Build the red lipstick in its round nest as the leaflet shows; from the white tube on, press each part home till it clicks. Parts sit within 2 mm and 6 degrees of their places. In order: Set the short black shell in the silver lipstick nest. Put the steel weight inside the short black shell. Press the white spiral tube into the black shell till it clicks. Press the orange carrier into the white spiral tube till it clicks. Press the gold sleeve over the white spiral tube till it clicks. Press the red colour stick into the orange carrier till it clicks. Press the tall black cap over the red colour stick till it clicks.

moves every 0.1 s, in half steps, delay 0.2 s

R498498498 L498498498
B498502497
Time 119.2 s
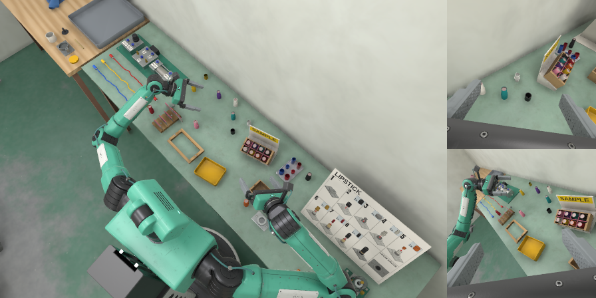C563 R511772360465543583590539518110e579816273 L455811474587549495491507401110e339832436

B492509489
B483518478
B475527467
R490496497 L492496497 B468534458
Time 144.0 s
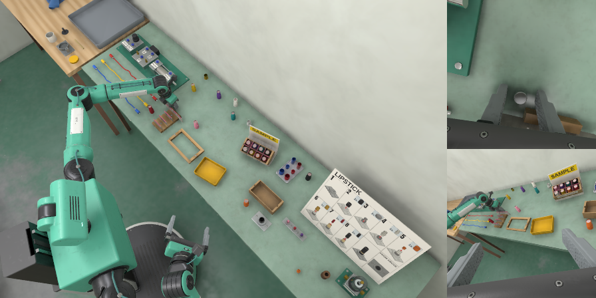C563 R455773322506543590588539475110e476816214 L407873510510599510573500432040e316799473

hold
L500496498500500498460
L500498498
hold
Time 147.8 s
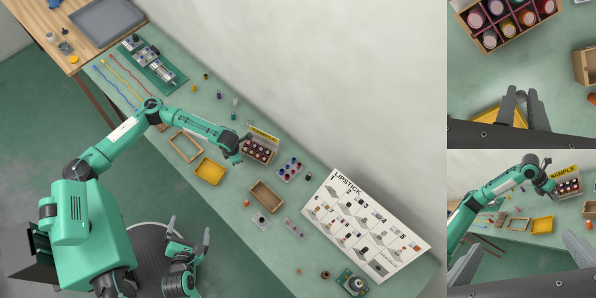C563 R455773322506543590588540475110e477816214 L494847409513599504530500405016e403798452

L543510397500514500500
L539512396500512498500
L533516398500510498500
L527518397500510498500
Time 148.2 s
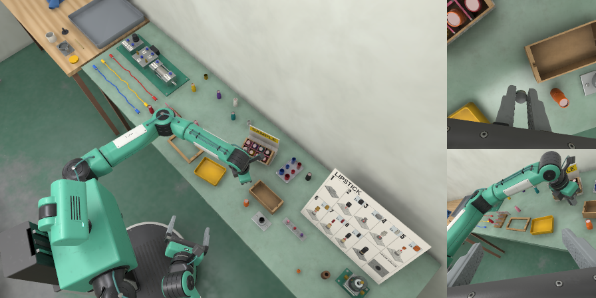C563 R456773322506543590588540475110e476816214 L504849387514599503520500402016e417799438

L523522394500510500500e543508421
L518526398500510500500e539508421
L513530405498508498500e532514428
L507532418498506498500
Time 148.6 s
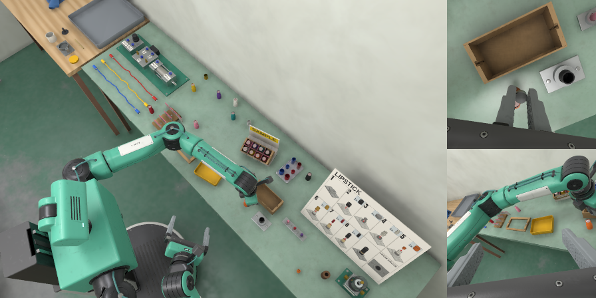C563 R455773322506543590588539475110e476816214 L510854364514599502513500401016e427801422

L506528444500504500500
L507522463
L505514480
L501506492
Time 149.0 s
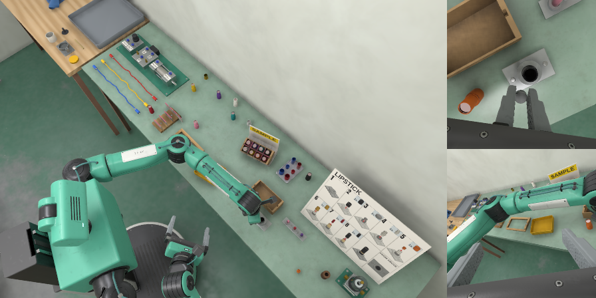C563 R455773322506543590588539475110e476816214 L513861349514599501508500400016e433804408

hold
hold
L498498502
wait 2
L495498503
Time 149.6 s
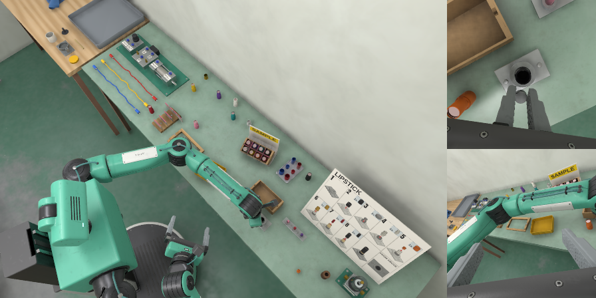C563 R455773322506543590588539475110e476816214 L514862347514599501508500400016e434805405

hold
hold
hold
L502498500
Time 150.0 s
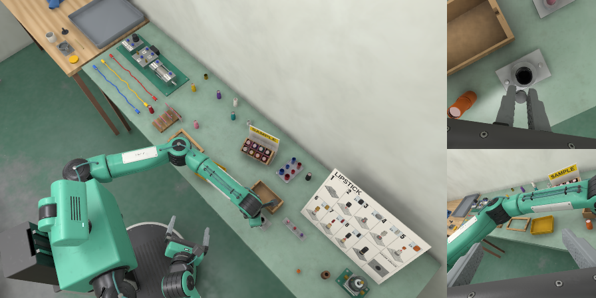C563 R455773322506543590588539475110e476816214 L513863347514599501508500400016e434805406

L506498501
L510498501
L514498502
L516500502
L516502502
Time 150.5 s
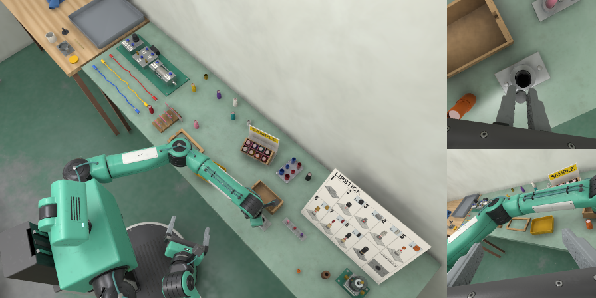C563 R455773322506543590588539475110e476816214 L515863347514599501508500400016e434805404

L512504502
L508502501
L504500501
L500500502
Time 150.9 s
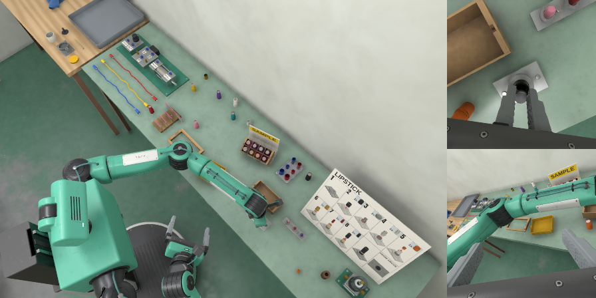C563 R455773322506543590588539475110e476816214 L519864347514599501508500400016e435805401

L498502502
L498504502
L498506500
L496508499
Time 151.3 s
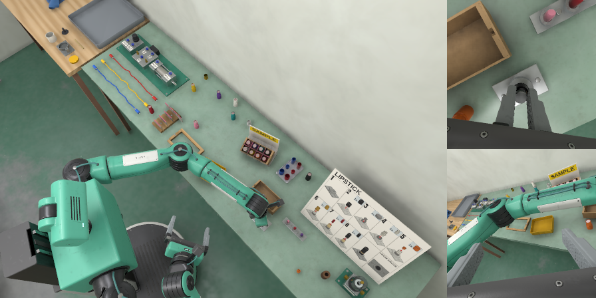C563 R455773322506543590588539475110e476816214 L520864347514599501508500400016e435805400

L496506499
L498504502
hold
hold
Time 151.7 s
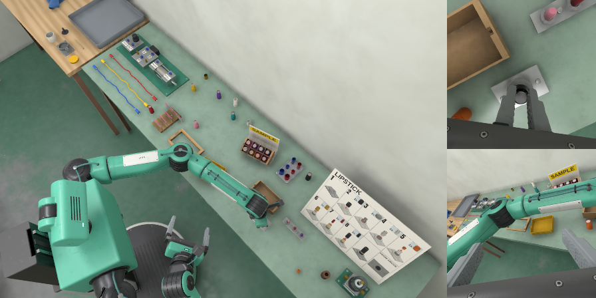C563 R455773322506543590588539475110e476816214 L520866347514599501508500400016e435806399

hold
L498502502500500500517
hold
hold
hold
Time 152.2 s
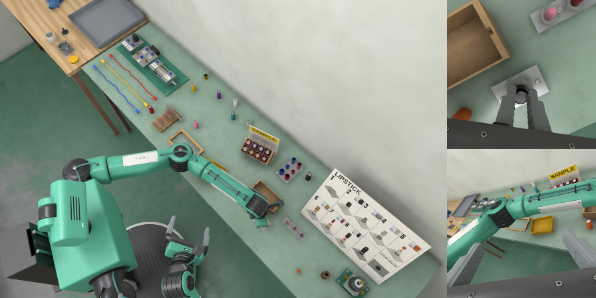C563 R455773322506543590588539475110e476816214 L520866347514599501508500400027e435807399

hold
hold
hold
L496488499
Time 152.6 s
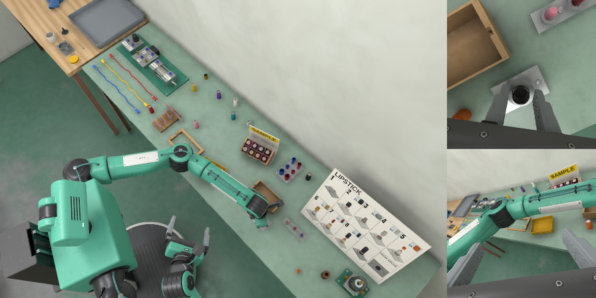C563 R455773322506543590588539475110e476816214 L520867347514599501508500400033e435807399

L492474501
L479456507
L465442519500500498511
L448442539501498494500e479470576
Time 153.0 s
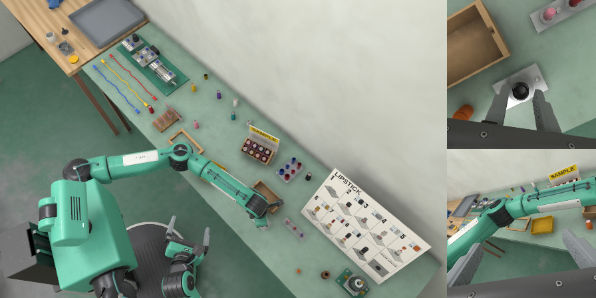C563 R455773322506543590588540475110e476816214 L519863347514599501508500400033e435806400

L438450556499496490500
L435460572500494488500
L438468582502492488500
L447476590502492486500
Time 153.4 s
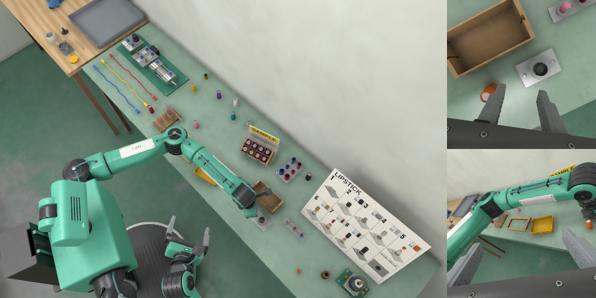C563 R455773322506543590588540475110e477816214 L508852357520598502510500401044e430800416

L455480593502492484500
L462484600502490482500
L467486602502490482500
L471490603504490482500e429496571
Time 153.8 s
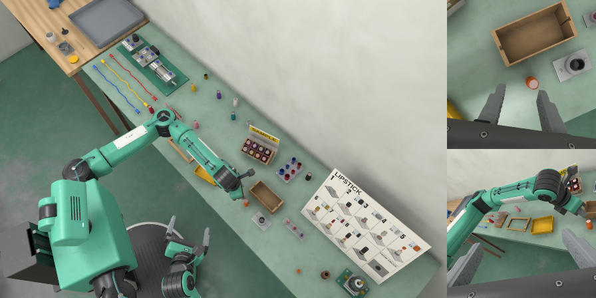C563 R455773322506543590588540475110e476816214 L497847379533594506517500402044e414799442

L475492604505490480500
L480492602505490480500
L483494607507488479500
L487496609507488479500
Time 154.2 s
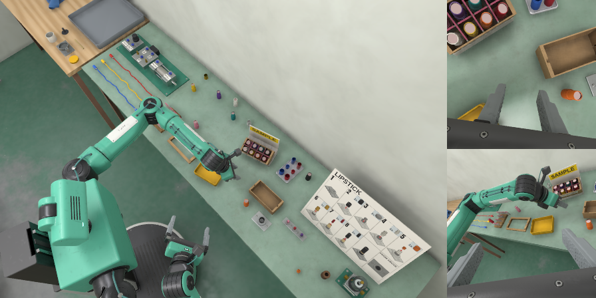C563 R455773322506543590588540475110e476816214 L492845398543589510524500403044e402798453

L489498608507488479500
L493500608507490479500
L497500607507490479500
L501502607507490481500
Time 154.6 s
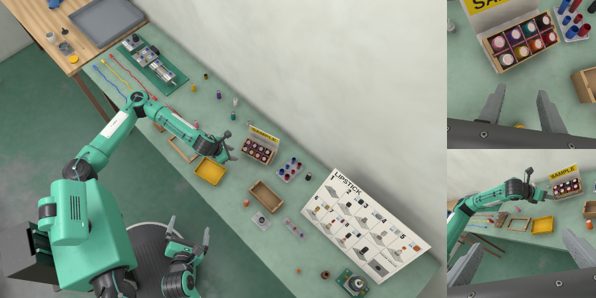C563 R455773322506543590588539475110e476816214 L490845421556581519532500405044e386800464

L505504606509490481500
L514508605509490481500
L522512602506490483500
L533516599506490485500e498508500
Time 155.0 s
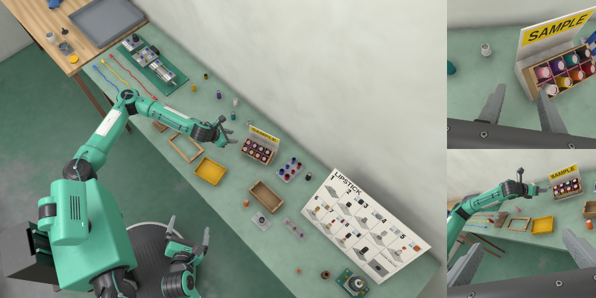C563 R455773322506543590588539475110e476816214 L491846444565571527539500408044e373803470

L542520591508492487500e513512494
L548522573506494489500
L549526557505496491500
L541524540
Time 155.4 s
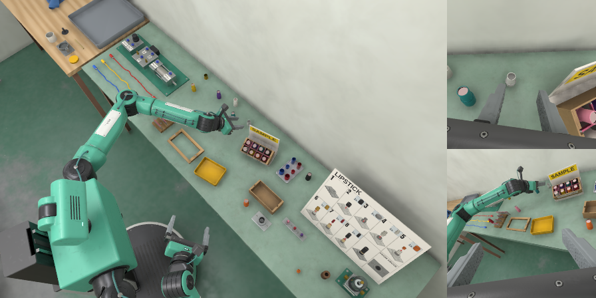C563 R455772322506543590588539475110e476816214 L499850465570562535545500411044e371806470

L529520522501498496500
L519510511500498498500
L508504503
hold
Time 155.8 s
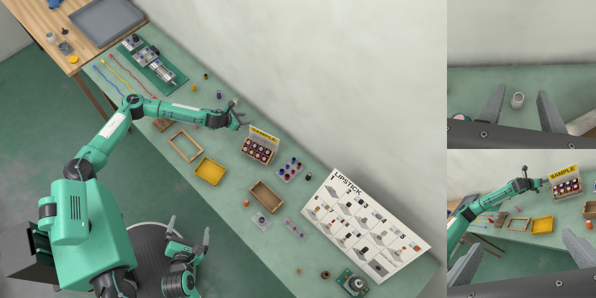C563 R455773322506543590588539475110e476816214 L508856473572559537546499411044e376809467

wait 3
L498498498
L499498496
hold
hold
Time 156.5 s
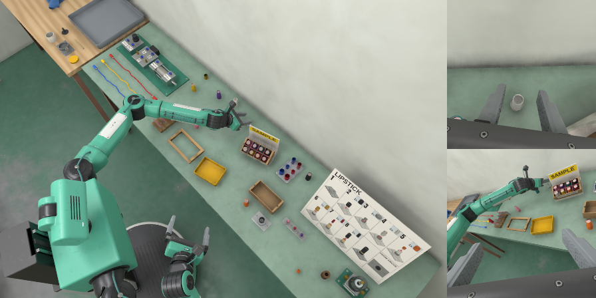C563 R455773322506543590588539475110e476816214 L508856473572559538547500412044e378810467

hold
L502502502
L505508505
L507520507
L507528507
